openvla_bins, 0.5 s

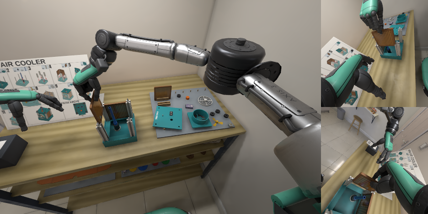R -254 -32 478, -4 72 69, -98 11 -17, 0, tips 15 39 124, 16 57 125, 7 45 63, -10 43 55, -22 42 51. L -429 38 463, 13 77 62, -59 56 -58, 96, tips 15 12 123, 21 -106 124, 4 -106 125, -13 -107 122, -28 -104 102. Base. Head -14 41. Camera 550, 1 -71 -70

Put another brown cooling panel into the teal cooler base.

127 158 157 128 128 128 1 128 128 128 128 128 128 128 128 128 128 128 128 128 128 128 128 128 128 128 128 128 255 128 128 128 128 128 128 128 128 128 128 128 128 128 128 128 128 128 128 128 128
